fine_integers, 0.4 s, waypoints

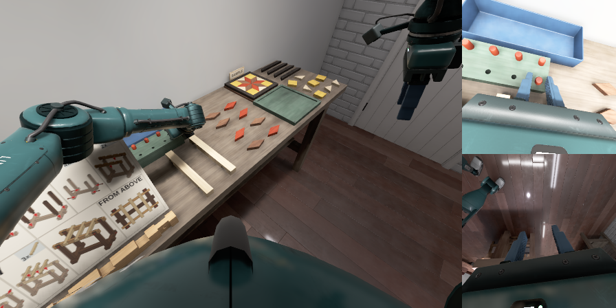R 438 -353 1129, -13 -22 -97, 86 -52 0, 51. L 662 212 864, 50 50 -71, 71 -71 0, 27. Base. Head 0 48. Camera 108 0 1350, 67 0 -74, 0 -100 0
43819,-35334,112879,26054,14693,-3394,5087,66169,21218,86426,-24559,-10210,-10168,2715,0,0,0,-12,8367

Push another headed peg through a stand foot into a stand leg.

43823,-35336,112875,26054,14692,-3396,5087,66167,21223,86350,-24559,-10217,-10167,15,5,-18,-4,-29,8346
